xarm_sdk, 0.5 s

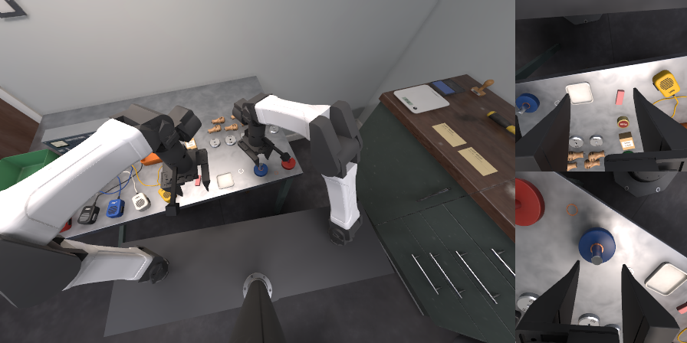R 375 -95 100, 2 4 -100, -53 85 3, 50. L 245 143 203, 4 -1 -100, -4 100 -1, 75. Camera 18 -11 688, 47 -8 -88, -17 -98 0
right.set_servo_cartesian([375.2, -94.9, 99.5, 178.5, 2.4, -147.8])
right.set_gripper_position(568)
left.set_servo_cartesian([244.8, 142.5, 202.5, -179.2, 2.4, -177.9])
left.set_gripper_position(850)

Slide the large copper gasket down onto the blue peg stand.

right.set_servo_cartesian([351.7, -113.7, 118.5, 178.6, 1.6, -148.1])
right.set_gripper_position(567)
left.set_servo_cartesian([244.8, 142.4, 202.6, -179.2, 2.4, -177.9])
